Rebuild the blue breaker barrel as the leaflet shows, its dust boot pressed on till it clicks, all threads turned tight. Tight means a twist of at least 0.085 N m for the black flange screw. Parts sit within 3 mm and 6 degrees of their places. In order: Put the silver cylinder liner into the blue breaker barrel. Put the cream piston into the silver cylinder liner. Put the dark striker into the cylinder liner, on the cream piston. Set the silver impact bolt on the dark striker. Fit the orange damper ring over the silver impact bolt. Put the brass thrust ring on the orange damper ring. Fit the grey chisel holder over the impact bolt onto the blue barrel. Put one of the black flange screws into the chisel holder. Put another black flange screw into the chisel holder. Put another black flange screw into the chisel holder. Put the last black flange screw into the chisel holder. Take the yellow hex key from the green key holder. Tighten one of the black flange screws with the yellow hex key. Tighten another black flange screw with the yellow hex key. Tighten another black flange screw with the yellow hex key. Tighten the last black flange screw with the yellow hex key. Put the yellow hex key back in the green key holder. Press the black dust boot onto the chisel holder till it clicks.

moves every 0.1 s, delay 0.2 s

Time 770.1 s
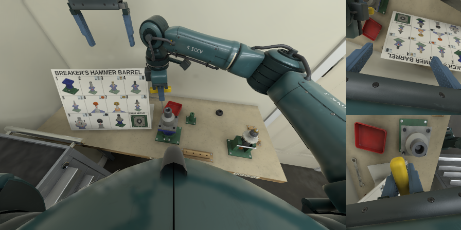C550 R489573339500600500529500404017e558533314 L454534349500600501400500500110e408494291 E500550

R507480503500451500500e505481498
R510483503500456500500
R512489504500460499500e509490498
R513493505500462499500e512489497
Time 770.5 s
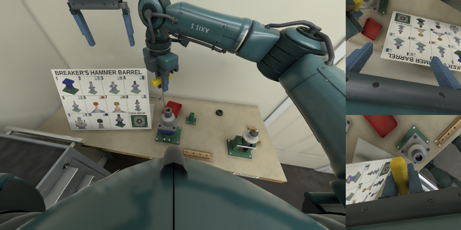C550 R492566340500600500580500440017e560526313 L454534349500600501400500500110e408494291 E500550

R515497505500462500500e513494498
R517502506499458500500
R519506507499454499500
R520510507500449499500
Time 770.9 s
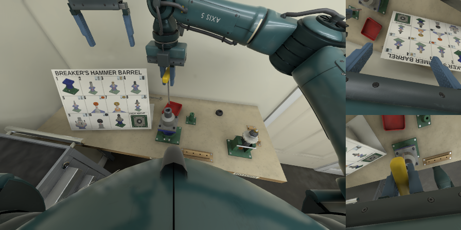C550 R498563342500600501600500491017e565524313 L454534349500600501400500500110e408494291 E500550

R520512506500446500500
R520514507499445500500
R519515507499445499500
R518515506500445499500
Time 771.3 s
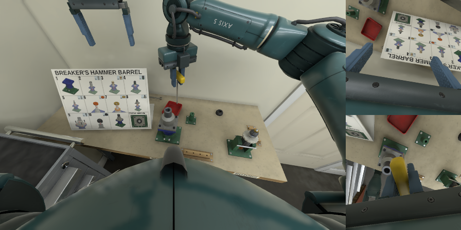C550 R506567344500600501579500561017e573528312 L454534349500600501400500500110e408493291 E500550

R518515506500444500500
R518516506499444500500
R518516506499444499500
R518517505500445499500
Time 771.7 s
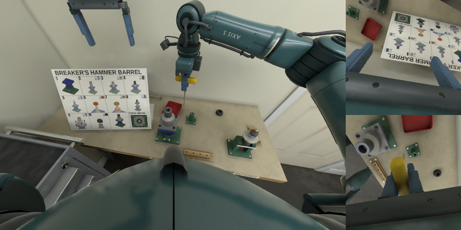C550 R514574347499600500512500599017e579532311 L454534349500600501400500500110e408493291 E500550

R517517506500445500500
R516518505499444500500
R515518505499445499500
R511519504500449499500
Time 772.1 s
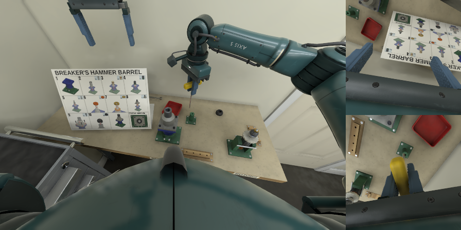C550 R522582350499600500430500571017e584536309 L454534349500600501400500500110e408493291 E500550

R507518502500456500500
R503514500500473500500
R501510500
R500505500
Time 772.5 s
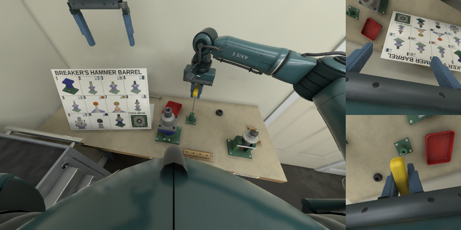C550 R525589351500600500402500519017e586540308 L454534349500600501400500500110e408493291 E500550

R500502500500500500500
hold
hold
hold
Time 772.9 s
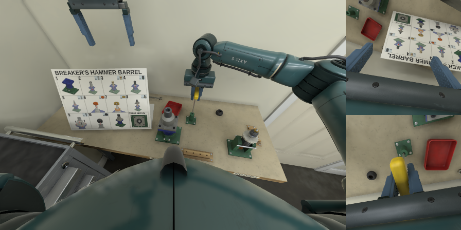C550 R525591351500600500402500517017e586540308 L454534349500600501400500500110e408493291 E500550

R500504502
R500509504
R500512503
R500512501
R500516500
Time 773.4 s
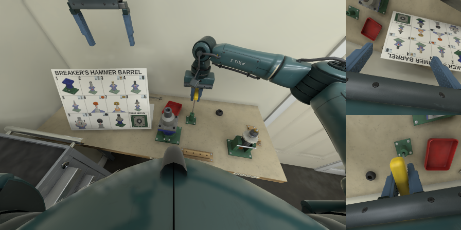C550 R525594352500600500402500517017e586542309 L454534349500600501400500500110e408493291 E500550

R500520500
R500523500
R500522500
R500517500
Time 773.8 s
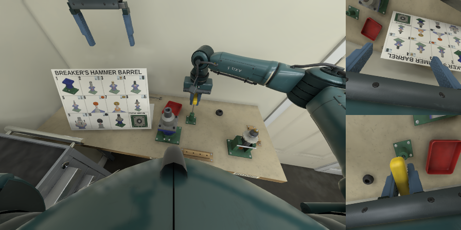C550 R525602352500600500402500518017e586545308 L454534349500600501400500500110e408493291 E500550

R500511500
R500505500
hold
hold
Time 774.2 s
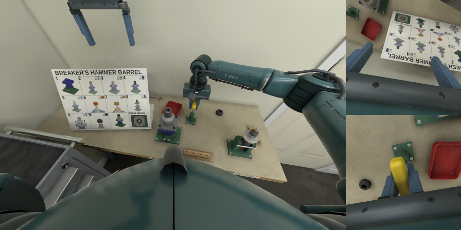C550 R525607352500600500402500518017e585548308 L454534349500600501400500500110e408493291 E500550

R500500500500500500540
R500500500500500500540
R500500500500500500540
R500500500500500500538
hold
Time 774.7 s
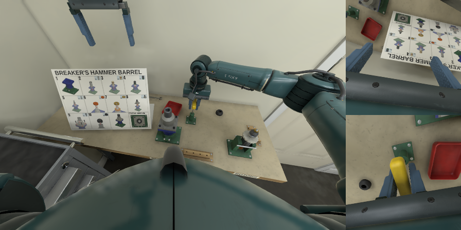C550 R525607352500600500402500518031e585548308 L454534349500600501400500500110e408493291 E500550

hold
hold
hold
R500491500
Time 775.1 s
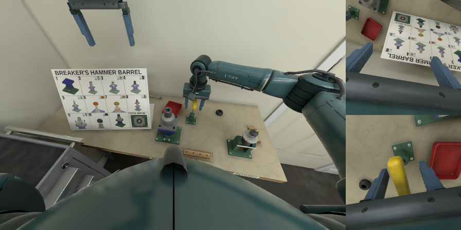C550 R525607352500600500402500518065e585548308 L454534349500600501400500500110e408493291 E500550

R500476500
R500462500500502500500
R501456501500505500500
R505461502500507500500
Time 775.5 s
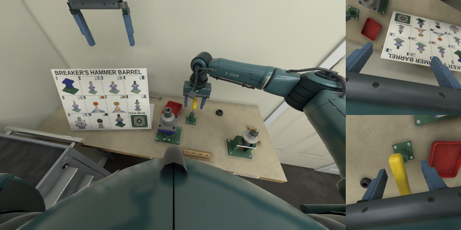C550 R525600352500600500402500518065e586544308 L454534349500600501400500500110e408493291 E500550

R510472503500508500500
R515483504500508500500
R519492506500509500500
R525501508499511500500
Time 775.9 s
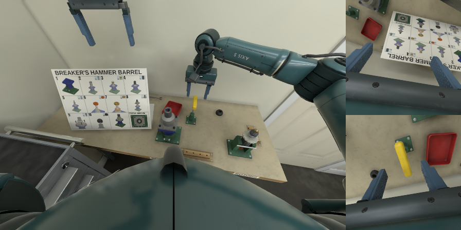C550 R528586353500600500404500528065e588538308 L454534349500600501400500500110e408493291 E500550

R533509510500513500500
R540517512500515500500
R543524513500518500500
R543529513500519500500
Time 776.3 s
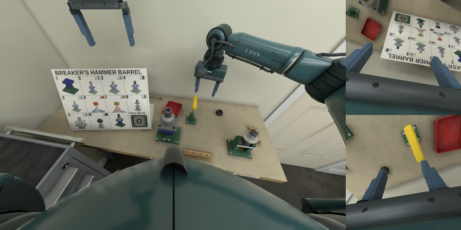C550 R540587356499600500410500543065e595539304 L454534349500600501400500500110e408493291 E500550

R541531512500519499500
R538534511500519499500
R534538509501518500500
R527539507501517500500
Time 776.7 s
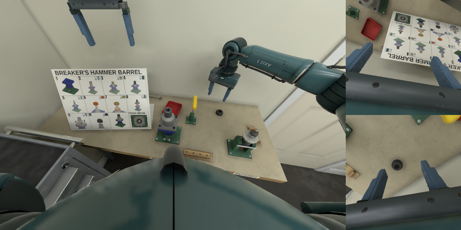C550 R557599362500600499425500566065e600545301 L454534349500600501400500500110e408493291 E500550

R520539505500516499500
R511535504500513500500
R506529502500510500500
R502521500501507500500
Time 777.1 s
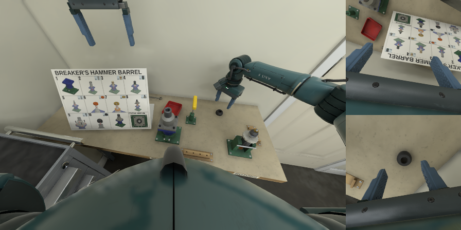C550 R568617365500600499445500584065e601552299 L454534349500600501400500500110e408493291 E500550

R500514500
R499508500
hold
R500501500
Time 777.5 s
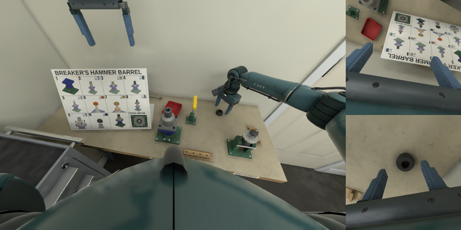C550 R568624365500600500451500587065e600555299 L454534349500600501400500500110e408493291 E500550

hold
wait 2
R500506501
R499512503
R499518503
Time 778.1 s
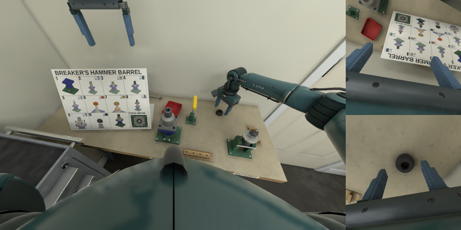C550 R568624365500600500451500587065e600555299 L454534349500600501400500500110e408493291 E500550

R500520501
R500515500
hold
hold
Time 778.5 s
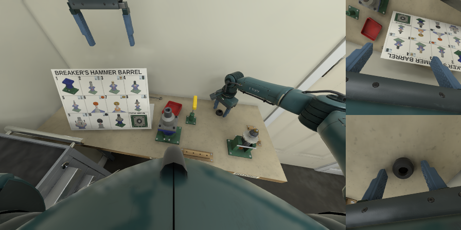C550 R568632366500600500451500587065e597558300 L454534349500600501400500500110e408493291 E500550

hold
R501500500500500500460
R501500500499500500460
R500500500499500500460
R499500500500500499460
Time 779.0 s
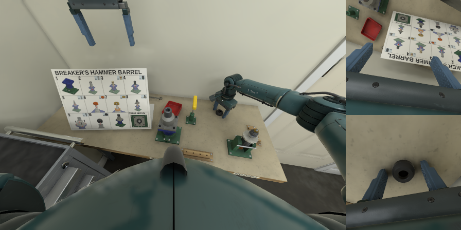C550 R568632366500600500451500587055e597559300 L454534349500600501400500500110e408493291 E500550

R500500500500500499460
R500500500500500500490
R500491500500499500490
R500475500500496500490
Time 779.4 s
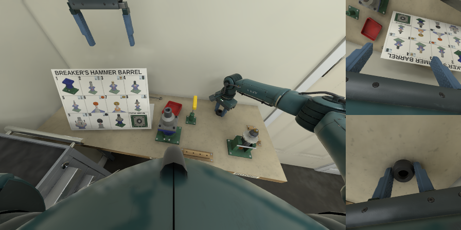C550 R568632366500600499451501587039e597558300 L454534349500600501400500500110e408493291 E500550

R499460500500492500500
R497452499500490500500
R492451497500489500500
R487454494499489500500
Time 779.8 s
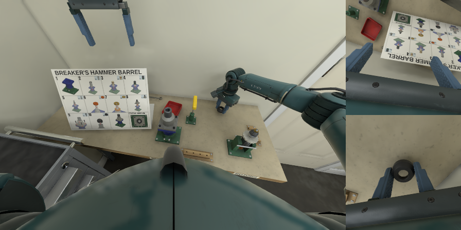C550 R568618366500600500442500582039e600552299 L454534349500600501400500500110e408493291 E500550

R481459491499490500500
R476464489500490500500
R471470486500490501500e498485503
R466474483499490501500
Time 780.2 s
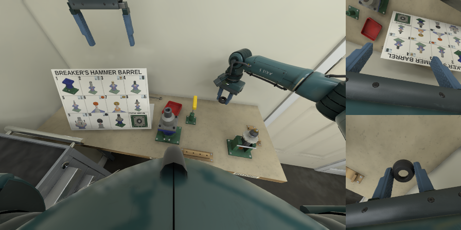C550 R560600362501600500431500572039e601545300 L454534349500600501400500500110e408493291 E500550

R460478481499489500500
R455482479500488500500
R452484477500488500500
R451485476499488500500
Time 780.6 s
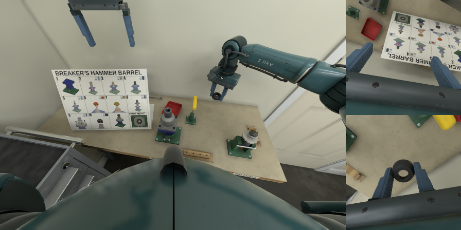C550 R547592356500600500421500561039e598541303 L454534349500600501400500500110e408494291 E500550

R450484476500488501500
R451484476500488501500
R451484476500487501500
R451485476499487500500
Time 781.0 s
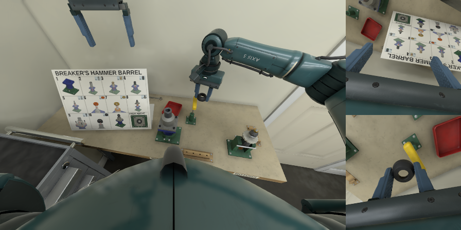C550 R524584344500600500411500545039e588538308 L454534349500600501400500500110e408494291 E500550

R452486476500488500500
R452489476500488500500
R459493480500490500500
R470499486500493501500
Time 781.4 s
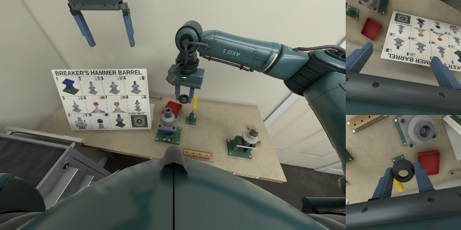C550 R506579335500600500404500529039e574535312 L454534349500600501400500500110e408494291 E500550

R483505492500495501500
R492509496499496500500
R497509498
R499508499
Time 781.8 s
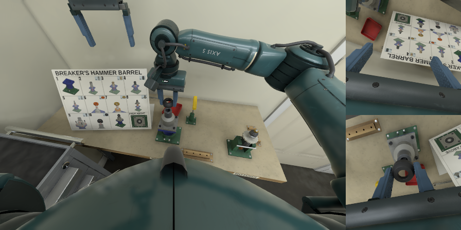C550 R495579330500600500402500519039e566536314 L454534349500600501400500500110e408494291 E500550

R500507500
R501505500
hold
hold
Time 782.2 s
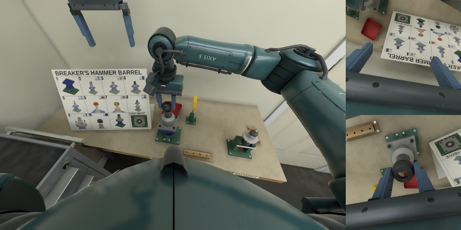C550 R494582330500600499402501518039e566537314 L454534349500600501400500500110e408494291 E500550

R500500500
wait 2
R500504501
R501508501
R501511500
R500511500
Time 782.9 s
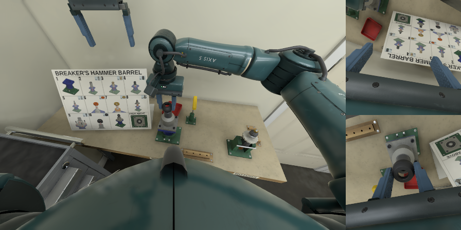C550 R494584330501600499402501519039e567538314 L454534349500600501400500500110e408494291 E500550

R500510500
R500510500
R500510500
R500511500
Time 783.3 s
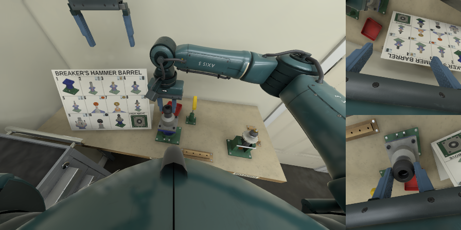C550 R495588330500600499402501519039e567540314 L454534349500600501400500500110e408494291 E500550

R500512500500500500500
hold
hold
hold
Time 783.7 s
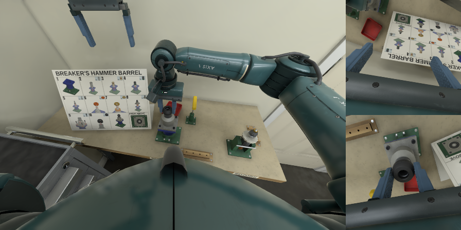C550 R495588330500600500402500519039e567540314 L454534349500600501400500500110e408494291 E500550

R499505499
R499500499
R499498499
hold
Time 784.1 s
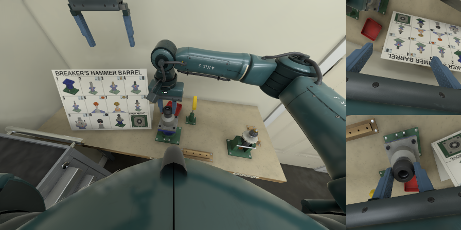C550 R495588330500600500402500519039e567540313 L454534349500600501400500500110e408494291 E500550

hold
hold
R500500500
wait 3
R500500500500500500520
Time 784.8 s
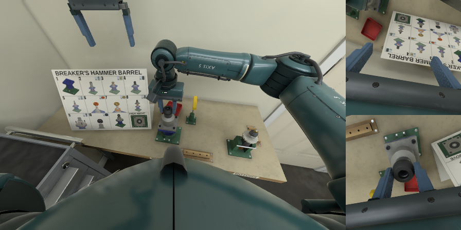C550 R495588330500600500402500519039e567540314 L454534349500600501400500500110e408494291 E500550

hold
hold
hold
R500499500
R500489500
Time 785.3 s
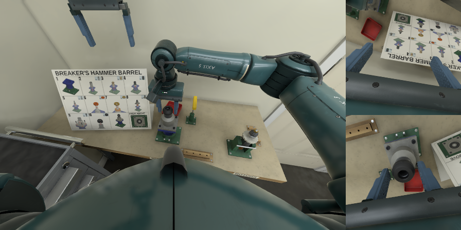C550 R495588330500600500402500519059e567540314 L454534349500600501400500500110e408494291 E500550

R500476500
R502475499
R505482500
R517485500
